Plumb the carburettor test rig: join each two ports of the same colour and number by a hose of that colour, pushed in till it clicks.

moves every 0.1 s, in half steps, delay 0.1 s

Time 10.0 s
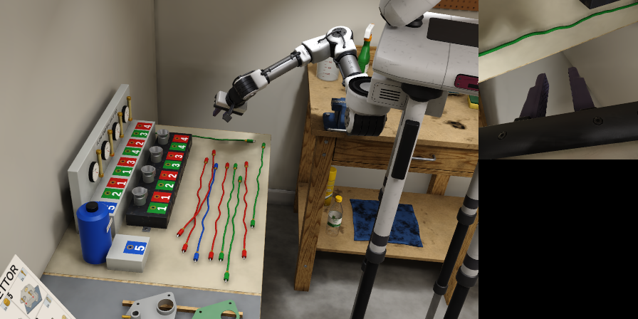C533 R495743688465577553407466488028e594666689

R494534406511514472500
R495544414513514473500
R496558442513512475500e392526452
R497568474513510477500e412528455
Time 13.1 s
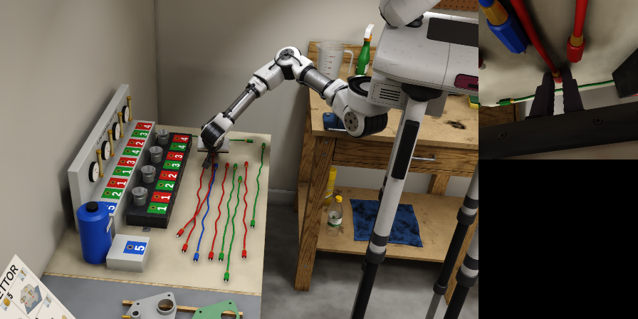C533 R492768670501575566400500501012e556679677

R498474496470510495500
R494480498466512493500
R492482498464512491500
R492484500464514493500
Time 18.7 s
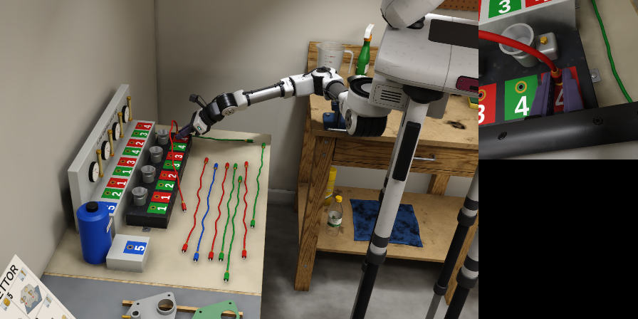C533 R458760677424564507509500600012e588703691

R502498502498500494500
R504492500
hold
hold
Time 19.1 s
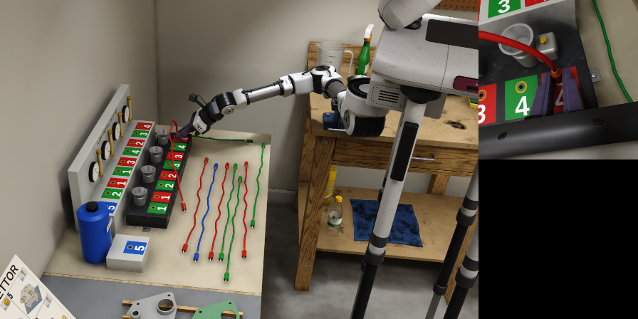C533 R457760677425566506509501600012e588700691

R504492500500500500514
hold
hold
hold
hold
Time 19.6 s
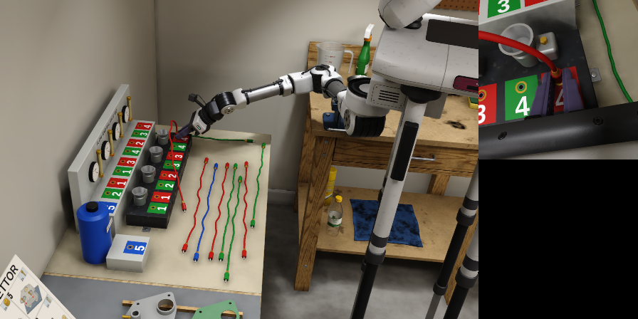C533 R457760677425566506509501600012e588700691

R502498502
hold
hold
hold
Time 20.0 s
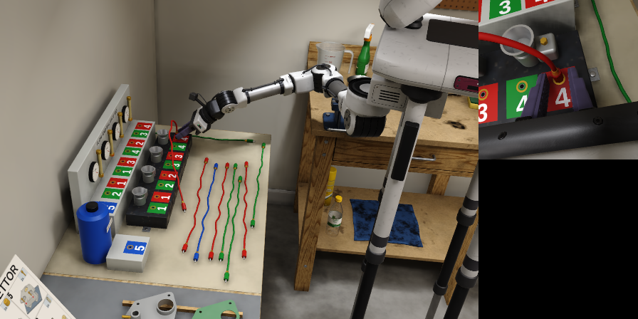C533 R458759677425566506509501600026e589700691

R518484499
R538466497500502498500
R556450492492506490500
R563446484483510481500
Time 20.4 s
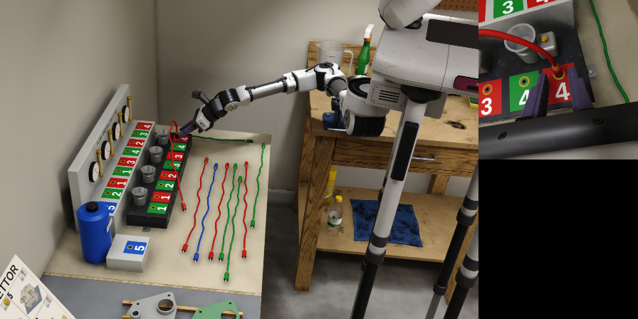C533 R463754677426567506510502599026e595695693

R555454462477512475500e510428500
R538464438477514473500e484434495
R521474423477516473500
R513482417479516473500
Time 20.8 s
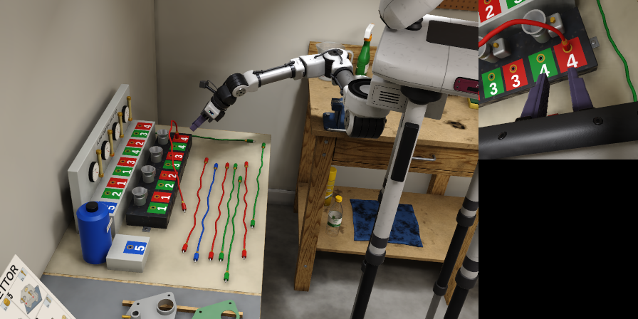C533 R473744667439580501521514597026e593682692

R509490414479516473500e443476486
R505494414479518473500e437476482
R503496414481520473500e433480479
R501498414481520473500e433486477
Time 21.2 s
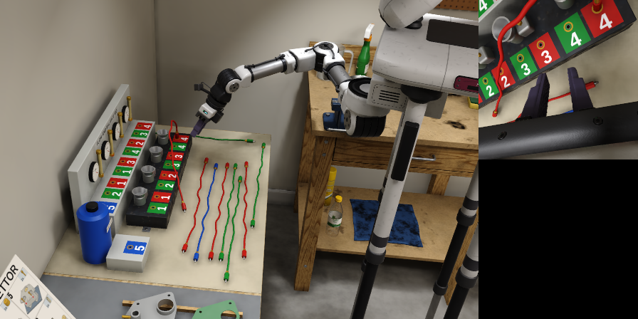C533 R475742649456590495538524589026e580677689

R499500416481520473500
R497502416483522475500
R497506414483522475500
R495508414483522477500e433502465
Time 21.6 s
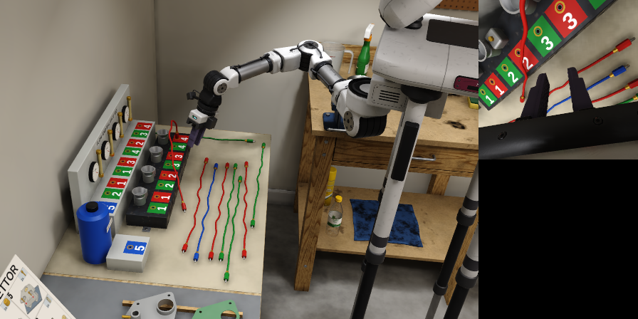C533 R474742633471595489554526580026e569677684

R495510416483524477500
R495510416485526477500
R495516416485526477500
R493520418485526479500e446520462
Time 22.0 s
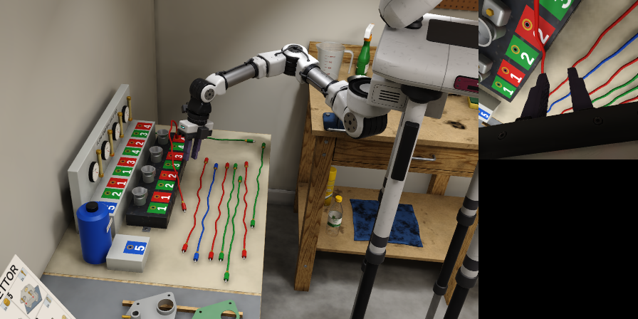C533 R473744614486597481572523565026e555678677

R493526422485528481500e453522464
R493534424483528481500e459524466
R494546438485526483500e469532473
R494554454487524486500
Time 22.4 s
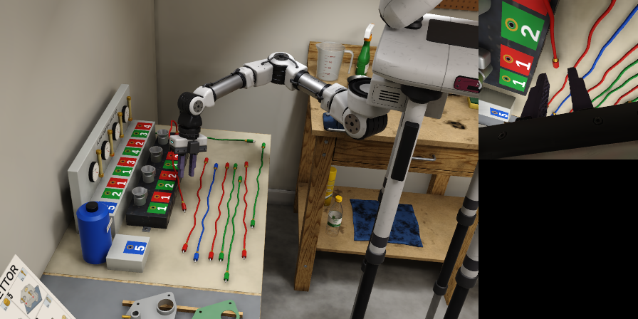C533 R472750597496596471587517546026e544683669

R497552472492518490500
R499542486496510496500
R500524494
R502506498498500500500
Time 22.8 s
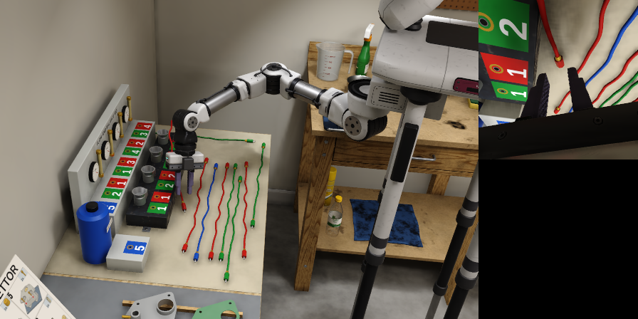C533 R471761590499594466594513533026e541691666

R500500500
hold
R500502500
R502518494498500500500
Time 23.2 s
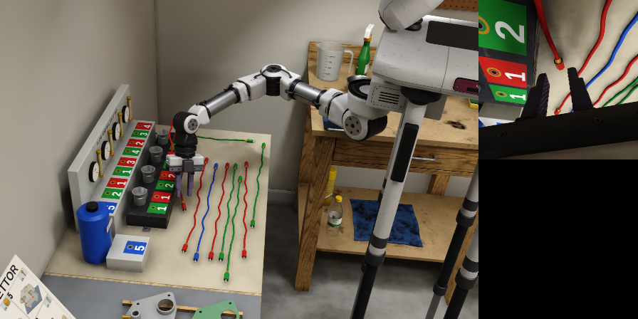C533 R471761589499594465594513533026e541692666

R504536490496500498500
R502540490
R502532494
R500520496
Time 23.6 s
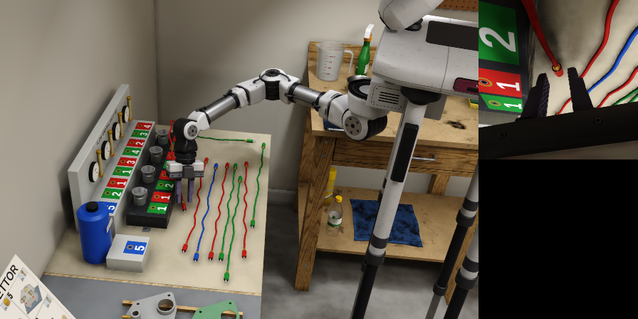C533 R471768588500593463594513533026e540697665

R500512496
R500506498
hold
R500500500500500500474
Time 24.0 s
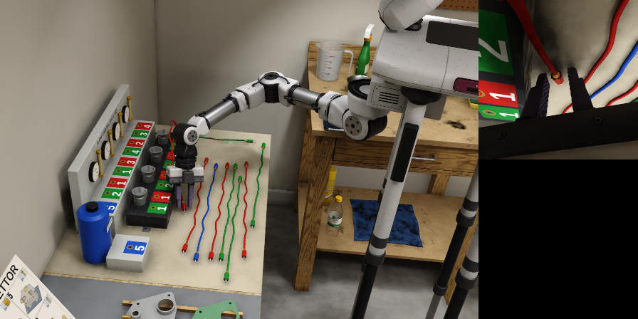C533 R471771587500593463594513533026e540698665

hold
hold
hold
hold
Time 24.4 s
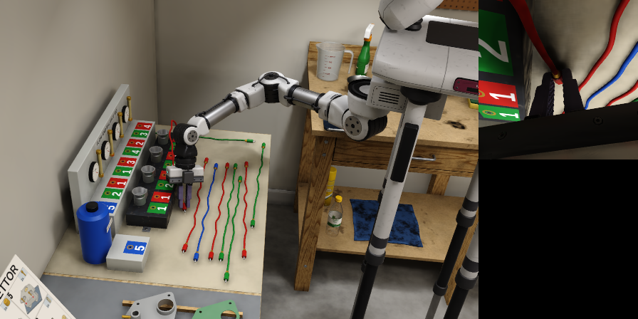C533 R471771587500593463594513533012e540698665

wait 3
R500476504504498502500e498474500
R498450510508498504500
R491432526514496507500
R482426547522494511500
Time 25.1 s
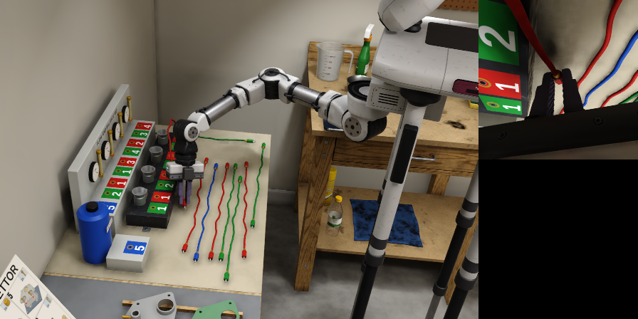C533 R471764589499594467593513534012e540690665

R476432561526494511500e506432500
R471438569526494511500e508430498
R467444575527494513500e510438498
R465448577529494513500
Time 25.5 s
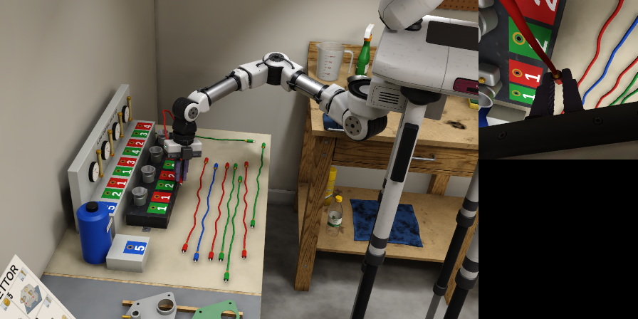C533 R465749602491599485590514541012e542676665

R465452579529494513500
R463456579527494513500
R461458582527496513500
R461460584526496511500e508464494
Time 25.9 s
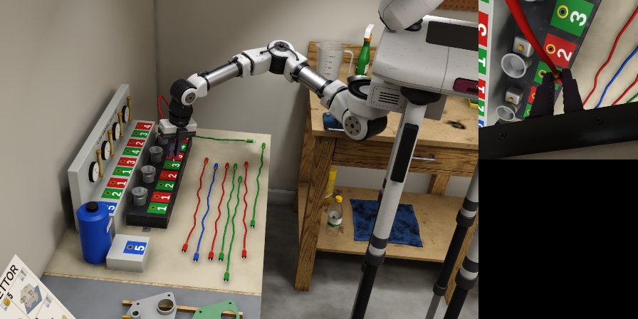C533 R458739620482598505587513548012e544668665

R461464584526494511500
R459466584529494513500
R459468586529494513500e504504506
R457472586527494513500
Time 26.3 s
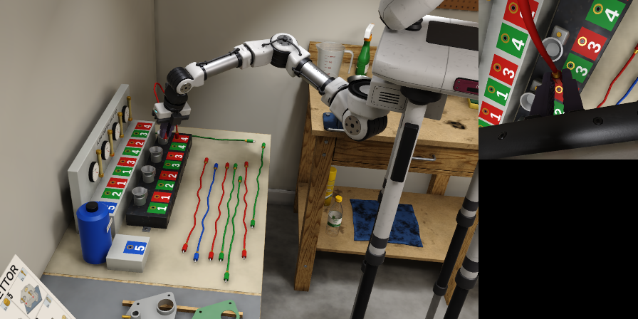C533 R449731638473593524584510554012e545665664

R455480586527494513500
R455482586527494513500
R453494584527494513500
R451508584529494513500e490510494
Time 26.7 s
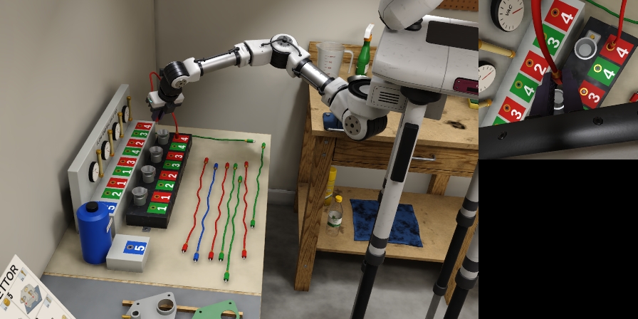C533 R440726657464584540580506559012e545666665

R449532574529494513500e484520491
R450552562527494513500e478538491
R454562554520496511500e478546491
R458560550516496509500e476548489
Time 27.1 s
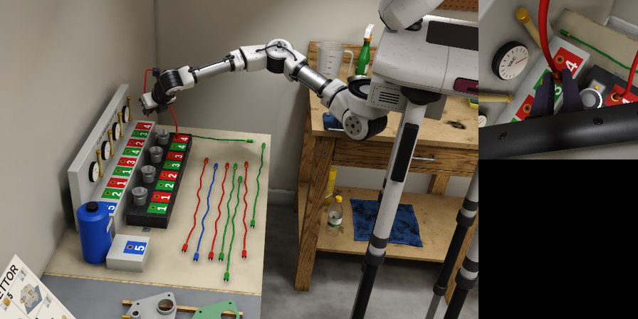C533 R431732672456573553578500563012e542671663

R465548537e479538487
R477534525e486530491
R488518512500500502500
hold
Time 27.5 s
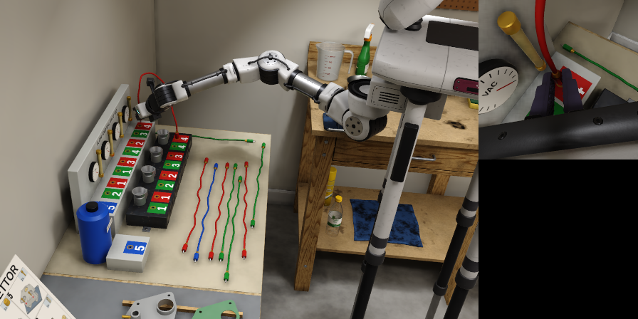C533 R423743681453567557576499564012e537680661

hold
R500500498
hold
hold
R500508500
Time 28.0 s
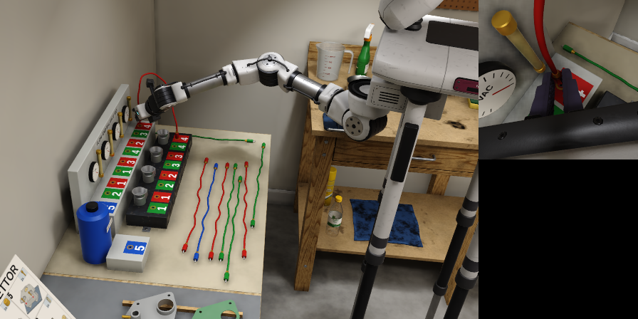C533 R423744681452566558576499564012e537680661

R498518498
R498522498
R500522500
R500528502498500500500
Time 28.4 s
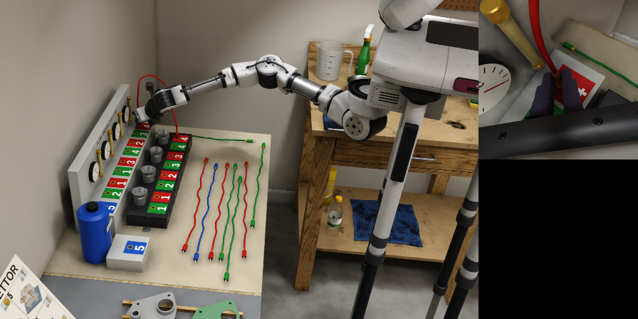C533 R423747681453566558577499564012e537682660

R498542502496500498500
R496550502496500496500
R496556504494500494500
R496556504
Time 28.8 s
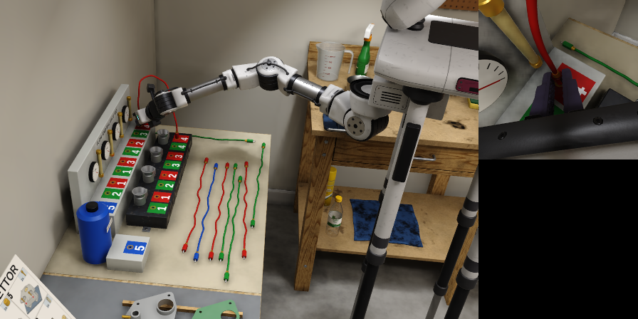C533 R423748681452565558577500564012e536684660

R496546504
R498522500496498496500e496500498
R500500500498498496500e502482500
R500496500498500498500e502486500
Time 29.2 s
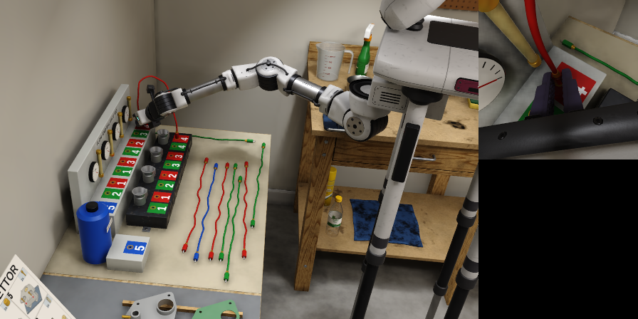C533 R423749681452566557576499565012e536683660

R500494500e500496500
R500494500500500500500e498502500
hold
hold
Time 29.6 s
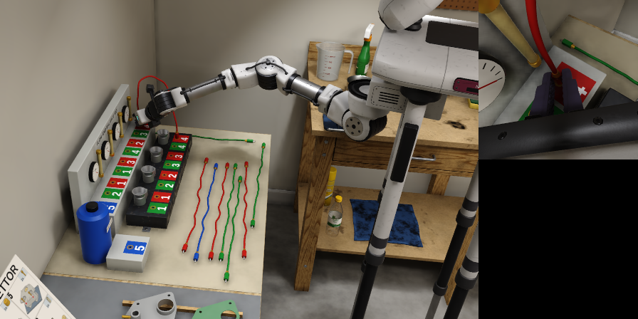C533 R423749681453567557577499564012e536683660

R500494500500500500514
hold
hold
hold
R502500498
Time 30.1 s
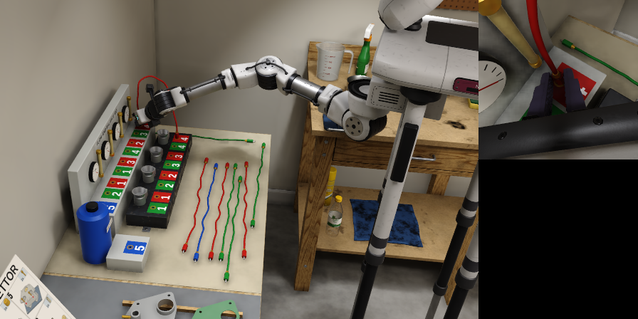C533 R423748681453567557577499564023e536683660

hold
hold
hold
R511486486
